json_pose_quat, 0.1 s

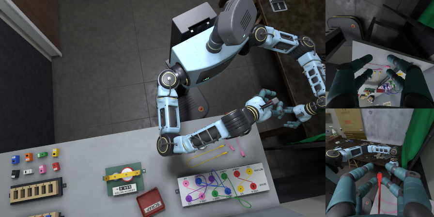R 371 25 530, 2 91 -42, 100 -3 0, 23, tips 19 -20 131, 19 20 131, -19 11 131, -19 -12 131. L 504 260 168, 0 -38 -93, 100 0 0, 30, tips 19 23 131, 19 -23 131, -19 -24 131, -19 23 130. Base. Camera 344 -422 1209, -21 13 -97, 50 87 0
{"right": {"position": [0.371, 0.025, 0.530], "rotation": [0.377, -0.604, -0.587, -0.385], "gripper": 0.023, "thumb": [0.019, -0.020, 0.131], "index": [0.019, 0.020, 0.131], "middle": [-0.019, 0.011, 0.131], "ring": [-0.019, -0.012, 0.131]}, "left": {"position": [0.504, 0.260, 0.168], "rotation": [0.136, 0.695, 0.693, -0.135], "gripper": 0.030, "thumb": [0.019, 0.023, 0.131], "index": [0.019, -0.023, 0.131], "middle": [-0.019, -0.024, 0.131], "ring": [-0.019, 0.023, 0.130]}, "base": [0.000, 0.000, 0.000]}

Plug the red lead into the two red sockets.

{"right": {"position": [0.366, 0.037, 0.559], "rotation": [0.379, -0.597, -0.596, -0.380], "gripper": 0.024, "middle": [-0.019, -0.004, 0.124], "ring": [-0.019, 0.004, 0.124]}, "left": {"ring": [-0.019, 0.024, 0.131]}}
